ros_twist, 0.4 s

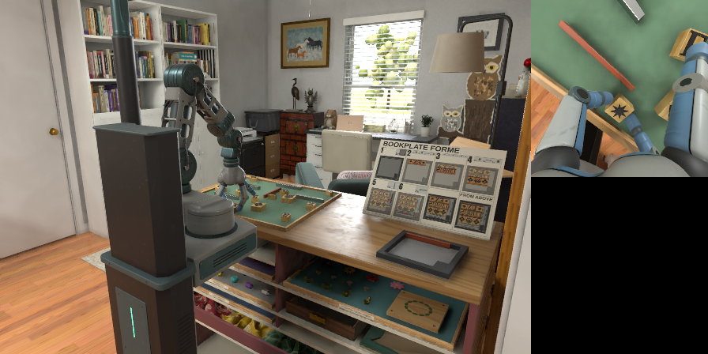R 349 167 31, 3 0 -100, 0 -100 0, 36, tips 0 -28 157, 124 0 138, 0 27 158, -124 0 138. Base. Camera -655 -725 500, 78 57 -26, 59 -81 -1

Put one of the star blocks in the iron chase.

twist: {linear: {x: 0.000, y: 0.000, z: 0.000}, angular: {x: 0.00, y: 0.00, z: 0.00}}
gripper: {position: 0.016}
thumb: {thumb_x: 0.000, thumb_y: 0.012, thumb_z: -0.003}
index: {index_x: -0.004, index_y: 0.000, index_z: 0.003}
middle: {middle_x: 0.000, middle_y: -0.017, middle_z: -0.006}
ring: {ring_x: 0.004, ring_y: 0.000, ring_z: 0.004}
cmd_vel: {linear: {x: 0.000, y: 0.000}, angular: {z: 0.000}}
